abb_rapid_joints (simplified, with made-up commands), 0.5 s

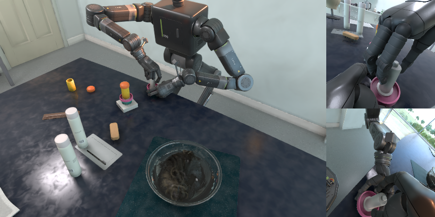R joints 106 23 -103 114 103 -42 -17, 345 63 92, 0 -1 -100, -21 98 -1, 38, tips 15 21 124, 24 73 126, 6 74 125, -10 40 66, -22 39 59. L joints -1 43 -26 138 30 -41 67, 346 65 19, 2 -79 -61, -100 0 -3, 50, tips 16 -12 124, 24 -79 125, 7 -75 124, -10 -43 56, -22 -42 51. Torso joints 185. Base. Camera 1103 758 765, -59 -48 -65, -64 77 1
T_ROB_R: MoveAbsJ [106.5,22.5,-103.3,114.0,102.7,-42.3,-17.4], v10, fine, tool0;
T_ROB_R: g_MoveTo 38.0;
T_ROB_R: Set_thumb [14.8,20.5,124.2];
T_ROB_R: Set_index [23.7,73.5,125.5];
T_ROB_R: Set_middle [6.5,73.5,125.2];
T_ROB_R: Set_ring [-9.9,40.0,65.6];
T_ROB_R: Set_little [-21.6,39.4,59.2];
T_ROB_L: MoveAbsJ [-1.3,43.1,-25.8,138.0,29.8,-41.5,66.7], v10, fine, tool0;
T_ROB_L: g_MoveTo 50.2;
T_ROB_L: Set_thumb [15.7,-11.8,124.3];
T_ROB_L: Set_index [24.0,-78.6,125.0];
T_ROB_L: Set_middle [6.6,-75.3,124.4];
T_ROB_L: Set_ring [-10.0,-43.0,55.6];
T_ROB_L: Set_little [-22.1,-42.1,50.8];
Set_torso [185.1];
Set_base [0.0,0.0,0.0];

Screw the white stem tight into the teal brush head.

T_ROB_R: MoveAbsJ [97.4,9.9,-92.8,91.6,124.2,-78.8,-79.6], v200, fine, tool0;
T_ROB_R: Set_thumb [15.0,20.6,124.3];
T_ROB_R: Set_middle [6.4,72.7,125.1];
T_ROB_R: Set_ring [-9.9,40.0,65.8];
T_ROB_R: Set_little [-21.4,39.4,59.2];
T_ROB_L: MoveAbsJ [-1.2,43.2,-25.8,138.0,29.9,-41.4,66.7], v10, fine, tool0;
T_ROB_L: g_MoveTo 35.3;
T_ROB_L: Set_thumb [16.4,-23.6,123.3];
T_ROB_L: Set_index [22.8,-71.5,124.6];
T_ROB_L: Set_middle [6.6,-71.0,123.4];
T_ROB_L: Set_ring [-10.2,-42.8,55.7];
T_ROB_L: Set_little [-21.5,-41.7,51.2];
Set_base [0.0,0.1,0.0];
